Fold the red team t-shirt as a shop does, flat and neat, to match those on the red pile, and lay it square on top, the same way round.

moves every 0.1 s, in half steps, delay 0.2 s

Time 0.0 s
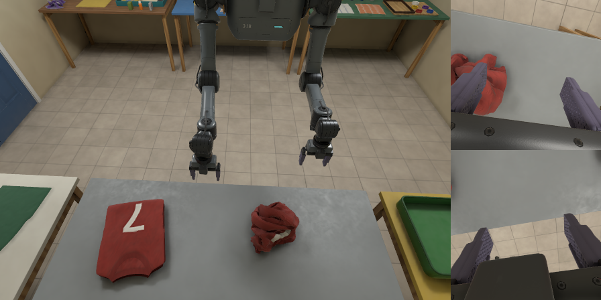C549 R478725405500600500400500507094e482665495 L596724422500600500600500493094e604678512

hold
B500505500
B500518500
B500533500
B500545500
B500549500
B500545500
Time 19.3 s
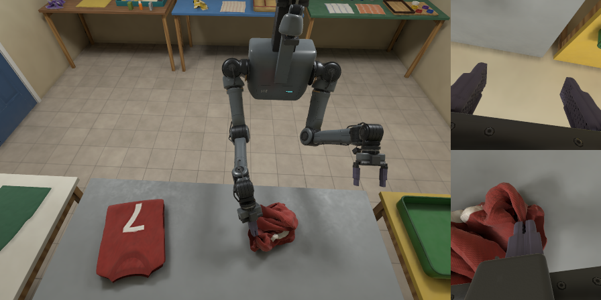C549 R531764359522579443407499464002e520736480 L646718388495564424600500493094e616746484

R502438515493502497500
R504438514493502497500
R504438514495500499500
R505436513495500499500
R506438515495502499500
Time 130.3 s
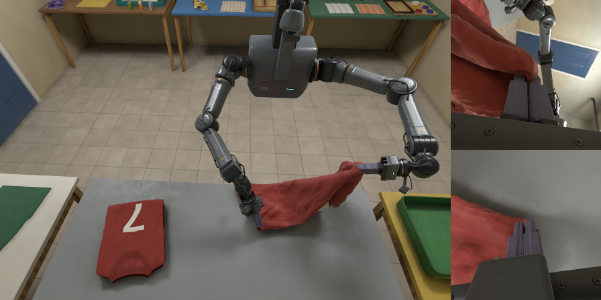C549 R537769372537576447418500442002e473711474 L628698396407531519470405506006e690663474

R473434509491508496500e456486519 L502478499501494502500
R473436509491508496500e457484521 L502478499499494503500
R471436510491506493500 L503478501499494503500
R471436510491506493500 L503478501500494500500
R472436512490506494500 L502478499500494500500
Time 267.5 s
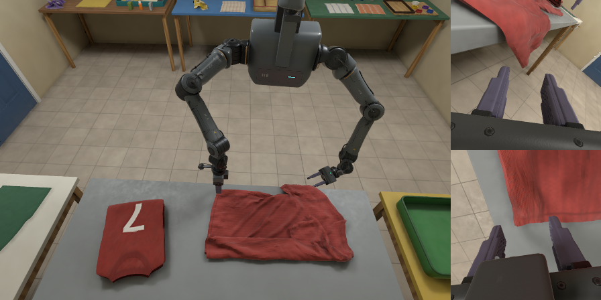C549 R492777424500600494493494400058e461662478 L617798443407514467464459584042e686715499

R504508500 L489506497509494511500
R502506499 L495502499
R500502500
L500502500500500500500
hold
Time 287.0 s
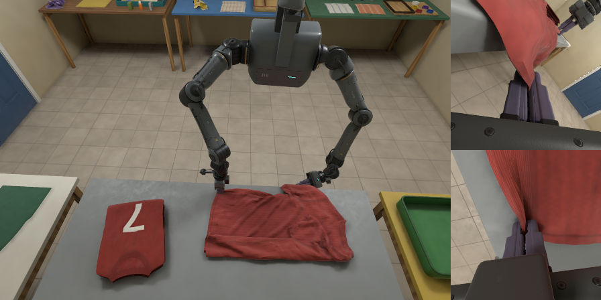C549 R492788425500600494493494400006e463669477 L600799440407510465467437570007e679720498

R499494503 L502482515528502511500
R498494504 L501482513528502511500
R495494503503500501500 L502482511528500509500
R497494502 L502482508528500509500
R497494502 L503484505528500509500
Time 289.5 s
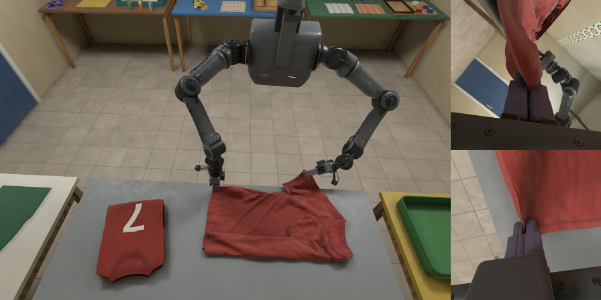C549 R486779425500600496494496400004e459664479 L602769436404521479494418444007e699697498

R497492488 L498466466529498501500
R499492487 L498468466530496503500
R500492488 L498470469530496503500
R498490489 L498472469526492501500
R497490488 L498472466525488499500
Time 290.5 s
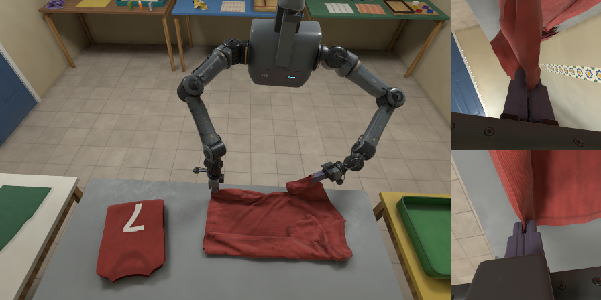C549 R486775418500600496494496400004e463662477 L601753418408531477509458410006e700690492

R500492484 L498474462527486498500
R500490481 L500472461527484498500
R499492482 L498474462524486497500
R499494487 L498480469518488499500
R499496491 L498488478513492499500
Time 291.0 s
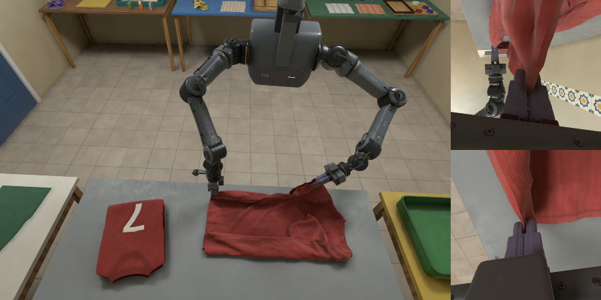C549 R486772413500600496494496400004e466662475 L600745407412539473521481404006e698689488

R500498496 L499492491509496499500
hold
L500500500
hold
hold
hold
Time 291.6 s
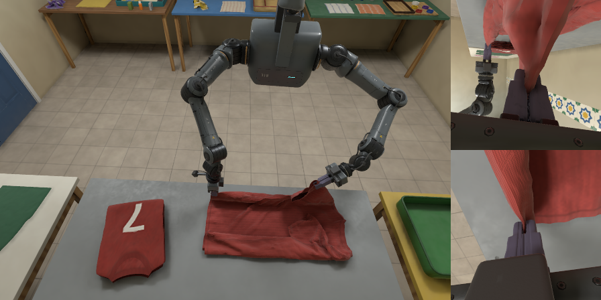C549 R485772412500600496494496400004e467662474 L600743404413541472525487404006e697688487

hold
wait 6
R498500497 L501504490504496500500
R498500492 L499510479509492499500
R497500488 L498516469513486499500
R498500485498502501500 L496520463518484499500
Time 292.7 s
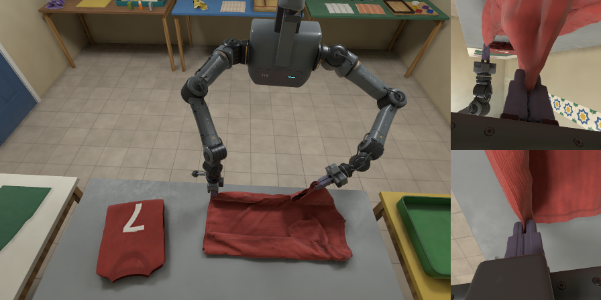C549 R485772411500600496494496400004e467662474 L600744402414542470528490405006e696689486

R498502485 L499524459520482498500
R497502483 L497524460520480498500
R496502486 L498526462520480498500
R496504486 L498526462520482498500
R498504485 L498526462518482499500
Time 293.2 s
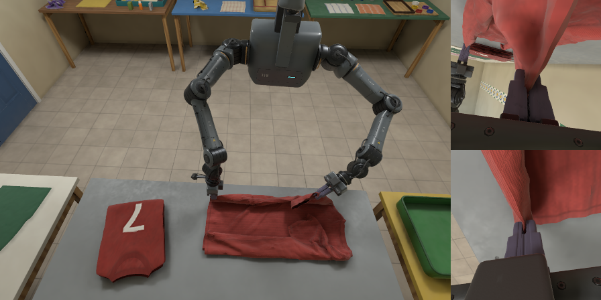C549 R484772407499600495493495400004e471664472 L599751391421550464544507411006e690693480

R498504485497500499500 L500526461518482499500
R496506486 L499526463517482497500
R496506486 L497526464517484497500
R498506485 L499528463514486496500
R496506486 L499528463514486496500
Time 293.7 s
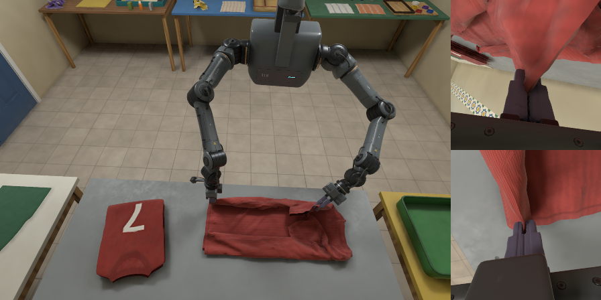C549 R484774403500600494493494400004e474666471 L599758381428557461558520421006e681696473

R497510488 L497528464512486497500
R497512488e520526495 L498532466511486496500
R497512488 L498532466511488496500
R497514488 L498530466512488497500
R496514486 L499532468512486497500
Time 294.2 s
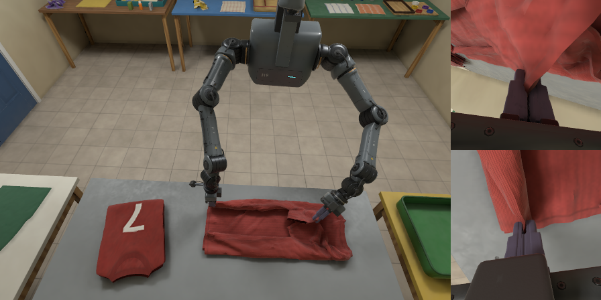C549 R483777399500600494493495400004e480672469 L598767371435564460568527432006e669697465

R497516488 L499532468511486496500
R497520488 L500534469510486497500
R497524488 L500534472508486498500
R498520489 L499530479508490498500
R499514491 L500520484506492499500
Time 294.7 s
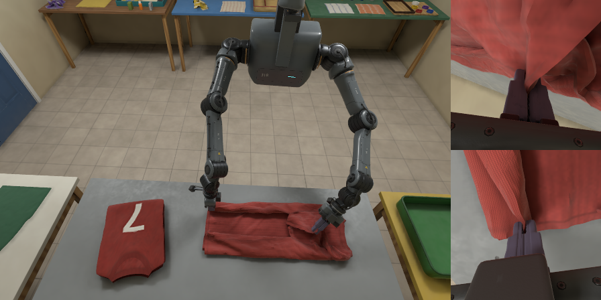C549 R482782396500600495493495400004e490680468 L598776362442570459577532445006e653697459

R499506494 L499510491
hold
hold
hold
hold
hold
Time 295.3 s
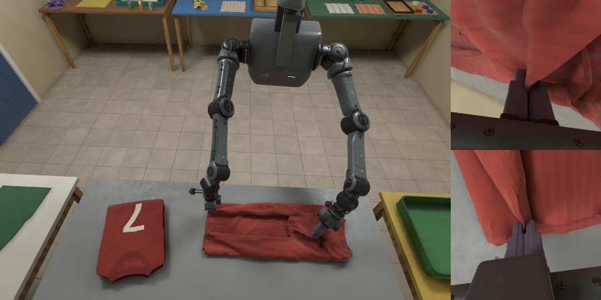C549 R482783395500600494493494400004e495683468 L598779360444572459579533448006e646696457

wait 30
R499500498 L501502497
R499502498 L500504496502498499500
R498504497 L499506494503498498500e479492492
R497504495 L499508494503498498500e470492488
R497502495501500502500 L500508493503498498500e453490488
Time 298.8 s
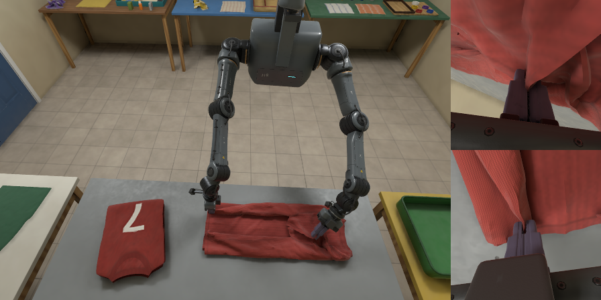C549 R482784394500600494493494400004e496685468 L598779359444572459580533449006e643695455

R497502495 L499506494504498500500e447488490
L499504494503498498500e456492493
R499502498 L500502493
hold
hold
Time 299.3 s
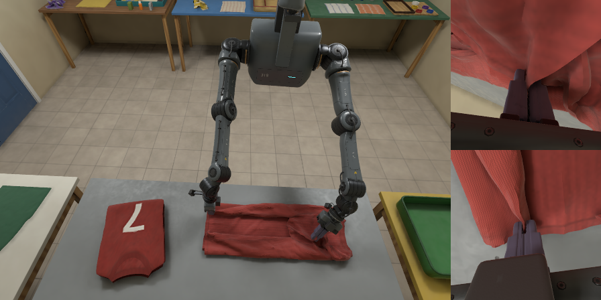C549 R481784393499600495493495400004e499687469 L598781358446574461581533452006e632693453

hold
hold
hold
R500500500500500500518 L500502500500500500522
hold
hold
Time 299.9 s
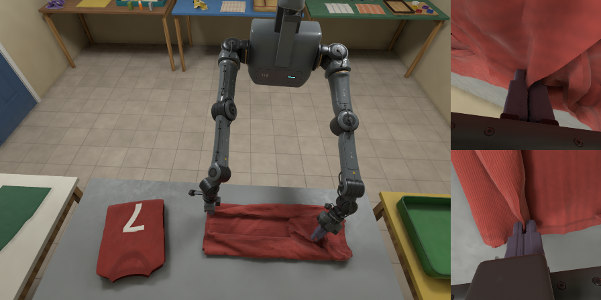C549 R481785393499600495493495400004e499687469 L598781357446574461581533452006e631693453

hold
hold
hold
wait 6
R496488498 L499488498499502498500e527494498
R491476496497502499500 L500474496497506495500e552486497
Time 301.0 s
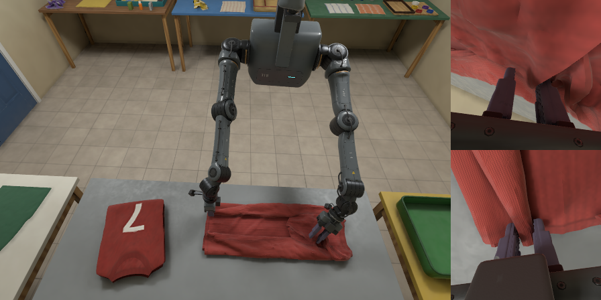C549 R481785393499600495493495400022e499687469 L598781357446574461581533452028e631693453

R487464494496504498500e470462492 L501458490494508490500e558480496
R487456494496504498503 L496450493492512486503
R485456498495510499500 L492448498492516486500
R488464500495516499508 L493452500493518484506
R491468501493518497500 L493458504493520481500
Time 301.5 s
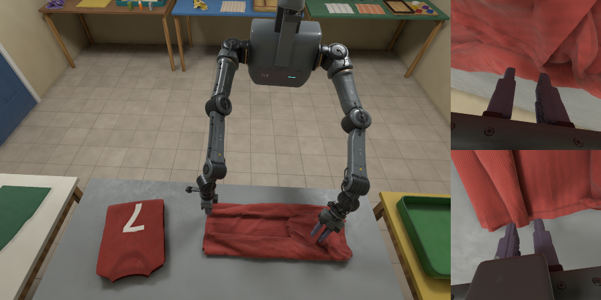C549 R478775392500600491488491401022e488677468 L597770356450577461579522442028e645688452

R493470504492522495513 L491458505495522480509
R491470505492524495500 L487458505495522480500
R491472508492524495517 L481458507495522480504
R492476510492522495500 L483460510497520479500
R493476511492522495515 L479460512497522479503
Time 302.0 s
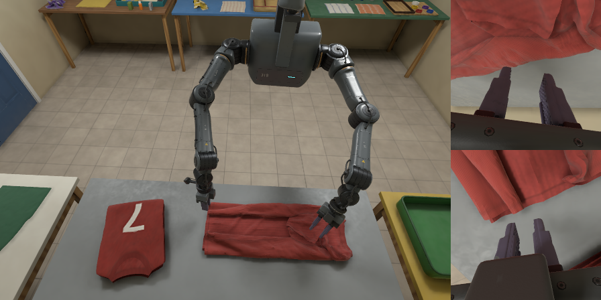C549 R476766393501599484467485407028e471669473 L594758357458584465568503426042e646678450

R494478513492524495500 L478462513495522480500
R493480516491524496505 L478464513495522480504
R495484519491524496500 L474466515495522480500
R496486521492522495504 L471468517495520480504
R497488523492522495500 L470470520494520478500
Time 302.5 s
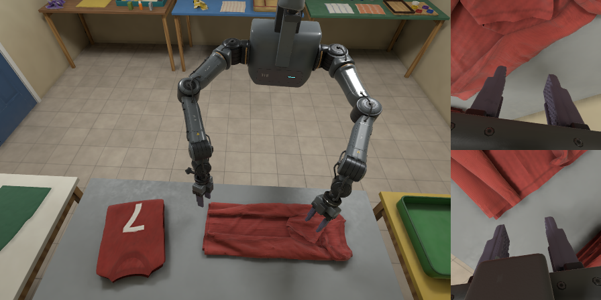C549 R474760397500597475446479418048e457666481 L588747361468590469550488414049e643669447

R498492524492522495503 L471472522495520480500
R501496521495518496500 L475476520497518483500
R499498514496514498500 L480486514497512488500
L490492506499506494500
R501500502 L498498504499502498503
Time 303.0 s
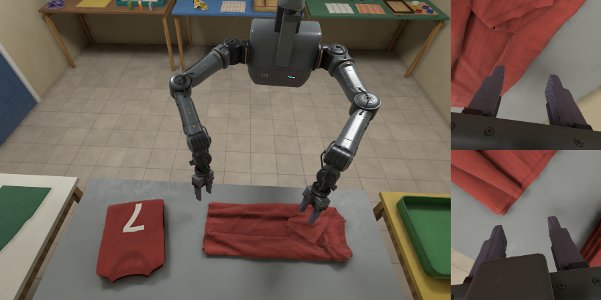C549 R473758403498595470431477431055e449667488 L581741366479593469532476408053e639663446

L500500500500500500500
hold
hold
hold
hold
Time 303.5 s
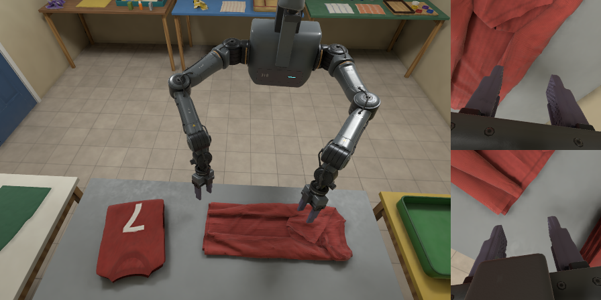C549 R473758403498595469431477431055e449667488 L580740367479593469531476408056e638662446

R502502499499504498500 L505498497499506498500
R503504501498506497500 L509498495499512494500
R505506501495510496500 L514498492497518488500
R504506500494512494500 L517496490496524486500
R504506500496512493500 L522496489495526484500
R509506499493514492503 L522496489495526484503
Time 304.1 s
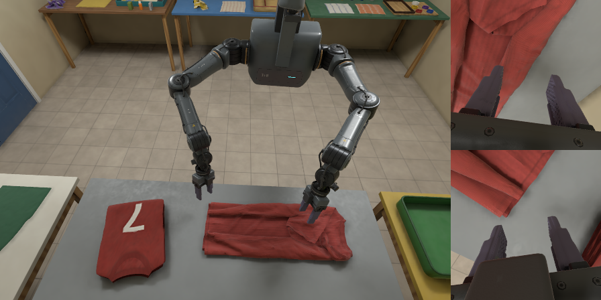C549 R474759403499594467426477436055e448668490 L582740365482594470519473406056e636661446

R509506499493514492500 L519496489495526484500
R505508501496514493500 L520496490495526484500
R506506499494514494500 L520498490495526484500
R508506498494512494500 L521496488495526484500
R507506500494512494500 L521496488495526484500
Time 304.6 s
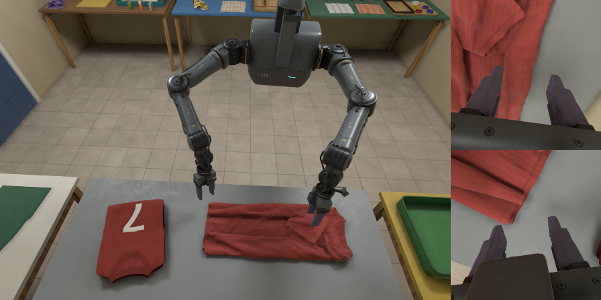C549 R476761403500593462417479448058e446671492 L588739362488594469490468406059e633658446

R506506499494514494500 L519496489495526484500
R504506500496514493500 L519496489497524483500e487484498
R506506499495512491503e496502505 L521496488495524484500
R504506500493514492500 L521496488495526484503
R506504499494514494504 L521496488495526484500
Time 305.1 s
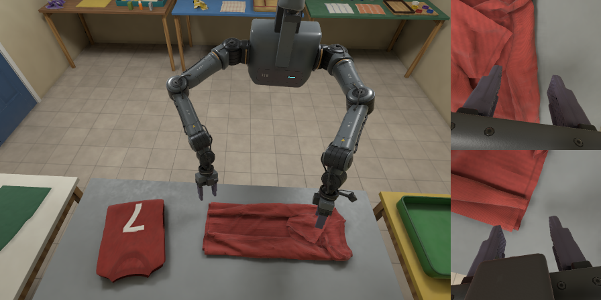C549 R478763402501591458410482460058e445673494 L594738359495594467462468413059e631654446

R508508502494512494500 L519498489496526486500
R507506500494512494505 L519496489496526486504
R504508500496514493500 L521496488495526484500
R506504499494514494500 L521496488495526484500
R506504499494514494500 L521494488495526484500
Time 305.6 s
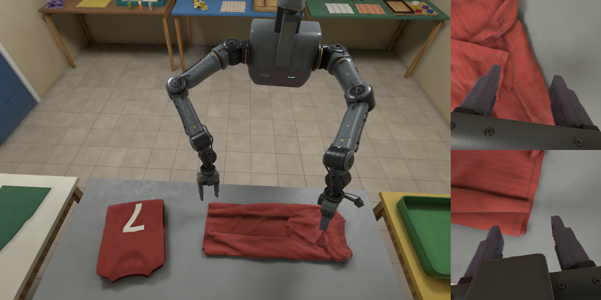C549 R480764402500588453405486473063e444676496 L599737356500593464437472428063e630652446

R507508500494512494500 L519494489495524484500
R506508499493512492500 L519496489495524484503
R504506500495514491503 L519496489495526484500
R504506500496514493500 L521496488495526484500
R507504500494512494500 L520496486495526484500e509506499
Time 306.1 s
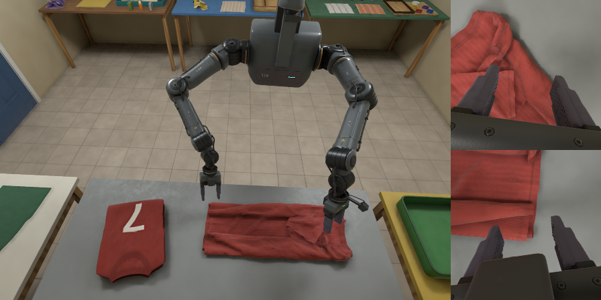C549 R481766402500585448401491486063e444679498 L605736352504591459417480447066e631650446

R507506500494512494500 L518496487495526484500e516510500
R504508500494514494500 L519496489495526484500e516506500
R506506499494514494500 L519496489496526486500
R507506500494514494500 L519496489496524486500
R505504501494510494500 L514496489497520488500
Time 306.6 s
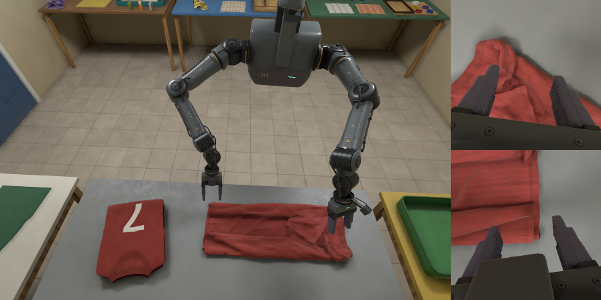C549 R483768402497582443400497500066e444681499 L610734349507588454405492471066e635651446

R503502501497506495500 L509498492497514490500e510504501
R499502498499504498500 L504498495
L502500499500502500500
hold
hold
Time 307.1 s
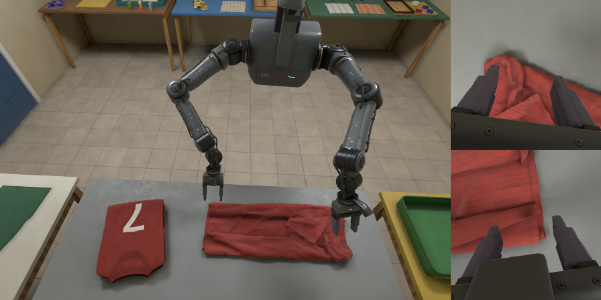C549 R484769402496581441400500507066e444683499 L613734347508587451401500484066e636651446

hold
R500498500 L500502500
Re497500499 L500508500e500508500
Re497504499 L500514500e500514500
Re496510500 L501518502e500520500
Re494512501 L500520500e500522500
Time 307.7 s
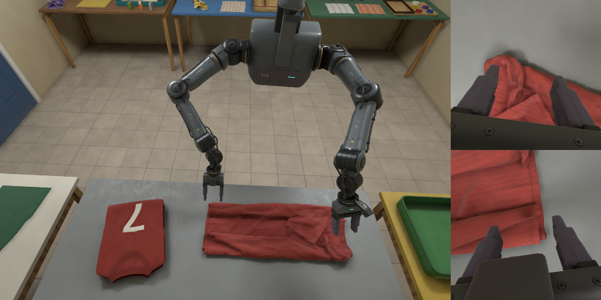C549 R484769402496581441400500507066e444683499 L613735347507587451401499484066e636653446

Re494516501 L500526500e500528500
R500498500e494518501 L500530500e500530500
Re495520503 L500534500e500534500
Re495520503 L500536500e497536499
Re496520500 L500540500e498540501
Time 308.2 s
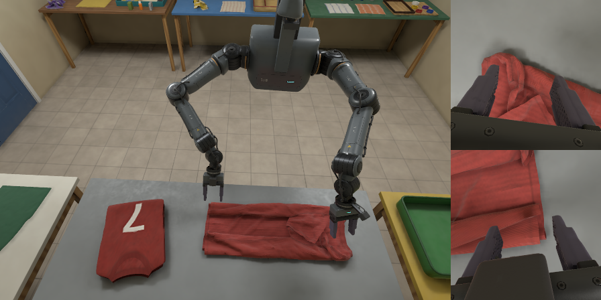C549 R484768402496581441400500507066e442688500 L613742347507587451401499484066e637661446

Re496524500 L500542500e500542500
Re496524500 L500542500e500542500
Re496524500 L500542500e500542500
Re496526500 L500542500e500542500
Re497526499 L500538500e500540500
